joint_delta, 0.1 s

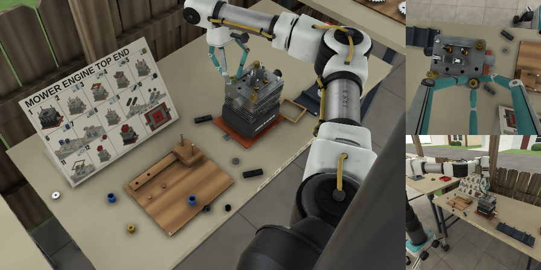R joints 87 71 -88 83 83 -101 -49, 494 -621 210, -20 -13 -97, 46 86 -22, 29, tips 0 -20 200, 18 11 200, -18 11 200. Torso joints 401. Base. Camera 8 103 1024, 40 -48 -79, -77 -64 0

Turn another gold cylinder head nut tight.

R497498504496501496116499t500500500i499500499m500500500 B500500500
